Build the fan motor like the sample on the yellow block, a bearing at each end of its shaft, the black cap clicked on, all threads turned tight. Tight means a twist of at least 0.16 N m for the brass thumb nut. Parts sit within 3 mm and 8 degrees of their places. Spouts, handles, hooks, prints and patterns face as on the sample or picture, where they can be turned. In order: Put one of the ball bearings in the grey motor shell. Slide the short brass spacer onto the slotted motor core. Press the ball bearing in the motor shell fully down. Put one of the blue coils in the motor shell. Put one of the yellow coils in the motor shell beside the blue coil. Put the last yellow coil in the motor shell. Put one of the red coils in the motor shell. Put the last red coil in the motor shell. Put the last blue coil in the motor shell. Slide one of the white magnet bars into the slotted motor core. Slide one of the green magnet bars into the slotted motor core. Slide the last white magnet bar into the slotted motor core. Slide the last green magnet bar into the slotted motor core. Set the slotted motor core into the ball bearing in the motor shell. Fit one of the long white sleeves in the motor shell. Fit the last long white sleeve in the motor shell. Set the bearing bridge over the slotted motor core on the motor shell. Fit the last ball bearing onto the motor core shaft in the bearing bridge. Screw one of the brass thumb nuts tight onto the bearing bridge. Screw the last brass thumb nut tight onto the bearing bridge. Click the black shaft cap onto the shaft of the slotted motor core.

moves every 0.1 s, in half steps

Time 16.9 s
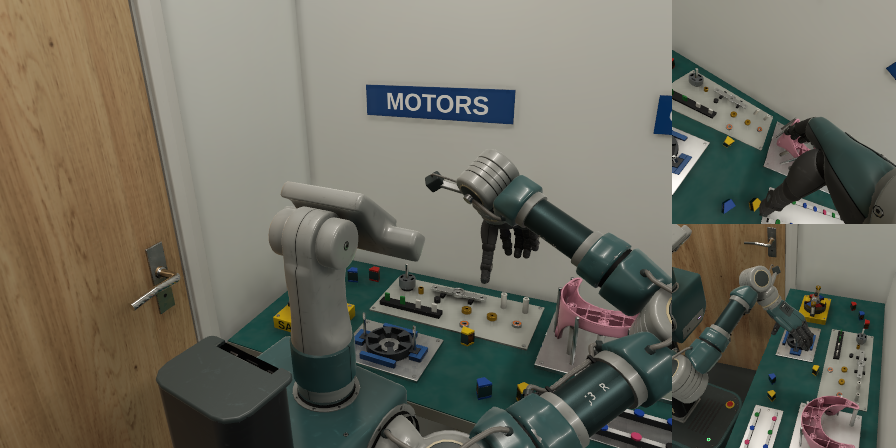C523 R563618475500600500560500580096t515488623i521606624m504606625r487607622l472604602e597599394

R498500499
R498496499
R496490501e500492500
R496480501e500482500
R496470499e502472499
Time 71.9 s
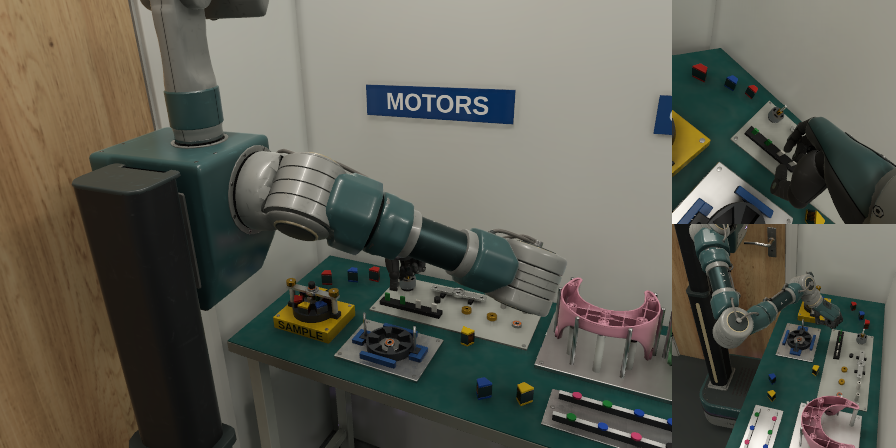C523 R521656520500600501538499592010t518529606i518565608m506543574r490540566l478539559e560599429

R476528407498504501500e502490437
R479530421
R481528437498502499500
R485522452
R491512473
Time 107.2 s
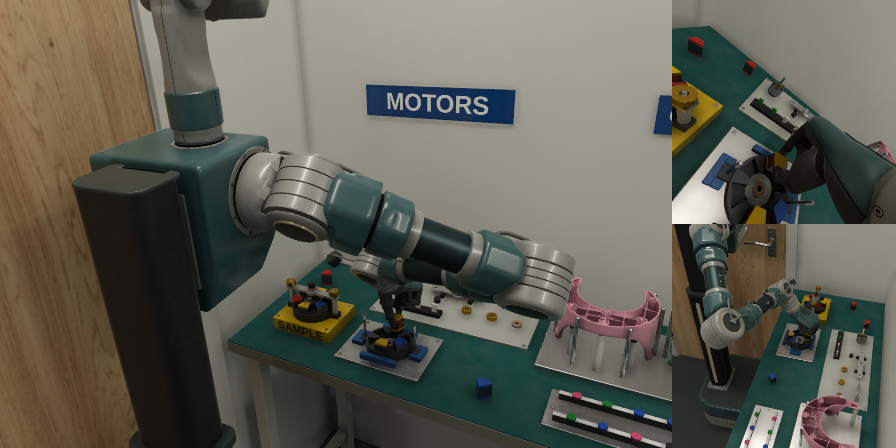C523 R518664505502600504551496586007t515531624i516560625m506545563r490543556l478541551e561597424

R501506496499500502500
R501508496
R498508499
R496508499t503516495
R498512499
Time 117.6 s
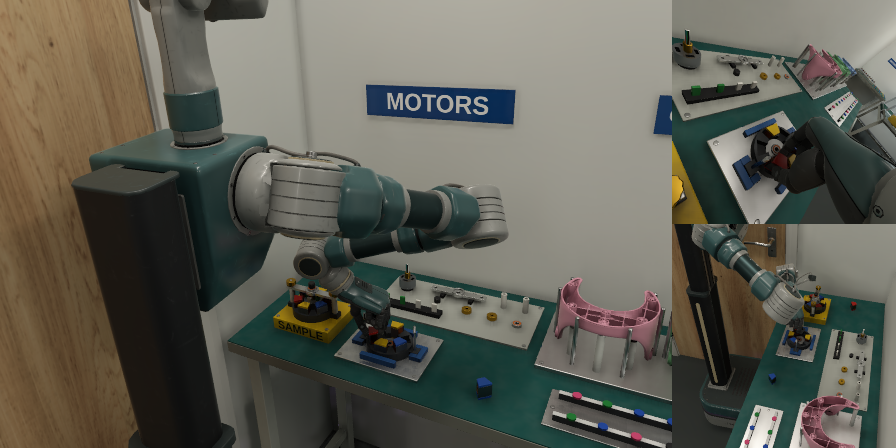C523 R506667497502600502600498500006t515532624i516561625m507545563r490542556l478542551e551592471

R498508499
R498510499
R498510501
hold
hold
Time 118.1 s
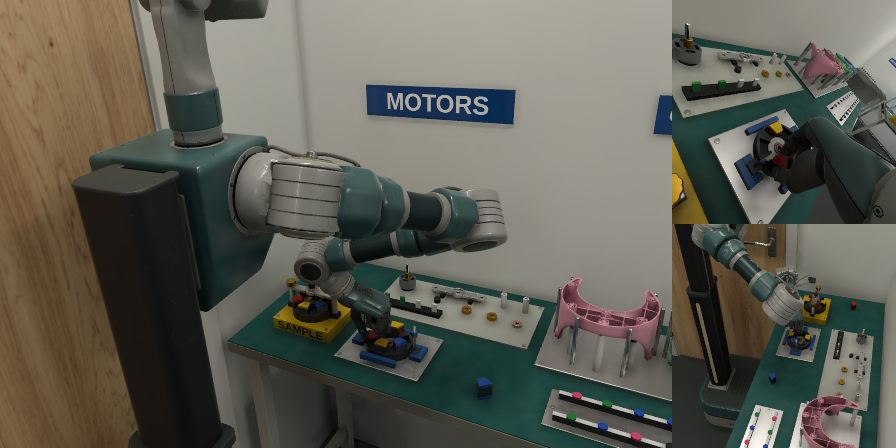C523 R506669497502600502600498500006t515532624i516561625m507545563r490542556l478542551e550593471

R498498499t502515495i502486495r500501500
R498496499t501506498i501494498
R498494499t500499500i500501500r500499500
R498490499t500499500i500501500r500499500e502490501
R498482499t500498500i500502500e505484503
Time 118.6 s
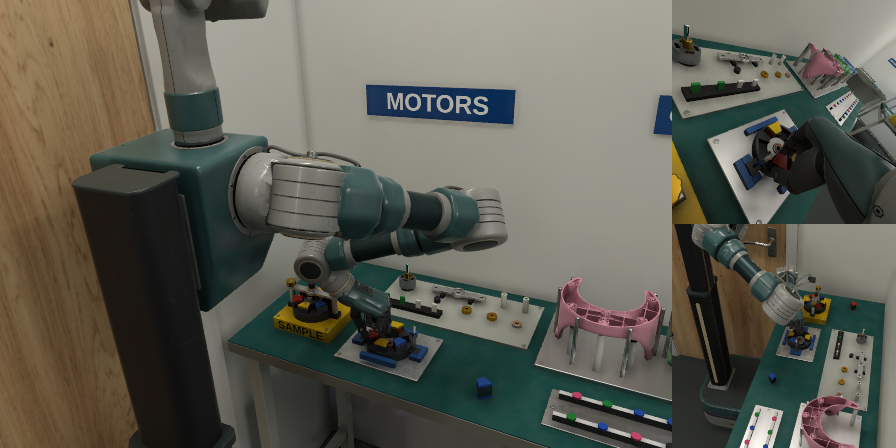C523 R506668497502600502600498500009t515530624i516563626m507545563r490542556l478542551e551593471

R498470499t500498500i500502500
R498450499t500496500i500504500m500500501
R497432503500498500500t500495500i500506500m500501504r500498503l500499501
R491424519500486500500m500500506r500499506l501498505e507454513
R482428540500474500500m500500506r500499505l500498504e501446527
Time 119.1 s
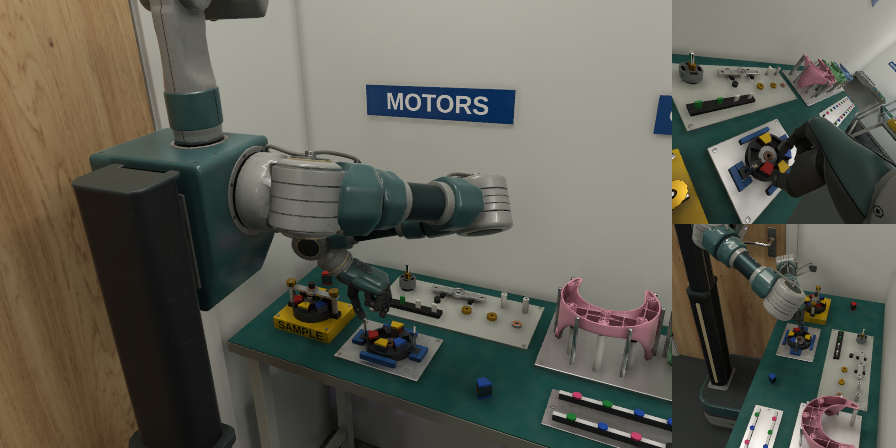C523 R505654499502600503600498504017t515525624i516569625m507545567r490540559l478541552e553585472

R472452567499462498500m499499505l501498504e487454538
R467480587499456498500m499499505r500500502l501499505e478464543
R465496596499452498500r500500502l501500504e476468542
R463498597499450498500m500499503r500500502e481468536
R463498597500446500500i499500500r500500502l500500501e479470530
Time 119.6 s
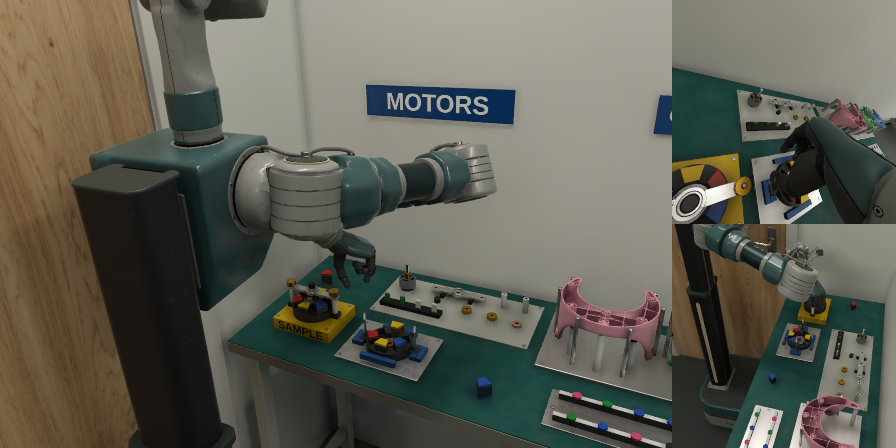C523 R497648521502600502590497543017t515524624i516570625m506544573r490540563l479539559e547575483

R465500596500444500500r500500502l500500501e482468525
R465500596502442499500r500500502e485472521
R463502597502442499500e484480519
R465512594502444499500e482486519
R466524592502446499500
